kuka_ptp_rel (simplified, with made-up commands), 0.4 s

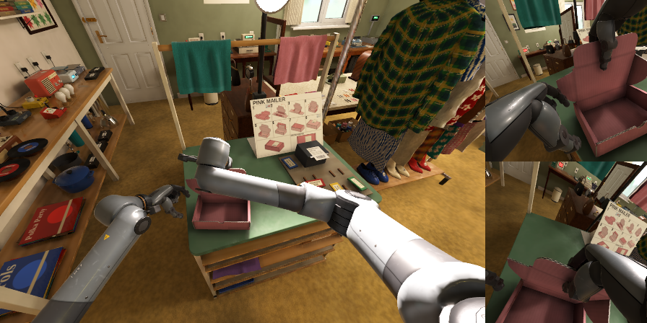R joints 53 23 -60 99 26 -94 91, 577 41 961, -5 13 -99, 95 -29 -9, 0, tips 9 40 122, 24 50 123, 6 55 126, -14 60 119. L joints -4 36 -16 122 38 -54 31, 521 172 898, 5 -46 -89, -99 10 -11, 40, tips 17 -8 124, 27 -85 125, 6 -44 75, -13 -40 67. Torso joints 695. Base. Head -6 43. Camera 130 -8 1456, 73 -7 -68, -10 -100 0

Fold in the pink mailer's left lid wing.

R: PTP_REL {A1 -0.06, A2 0.07, A3 0.02, A4 0.16, A5 -0.03, A6 -0.05, A7 0.03}
L: PTP_REL {A1 1.17, A2 3.79, A3 7.49, A4 -6.60, A5 25.37, A6 4.27, A7 -11.79}
